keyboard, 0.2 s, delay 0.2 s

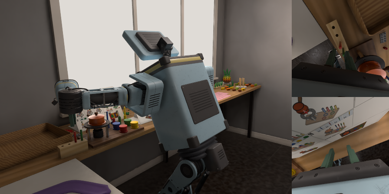R 126 483 1759, 0 100 0, 86 0 50, 40. L -430 407 1178, 1 100 1, -2 -1 100, 27. Base. Camera 584, -1 22 97, 100 4 0

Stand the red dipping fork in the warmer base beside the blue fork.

L> f11
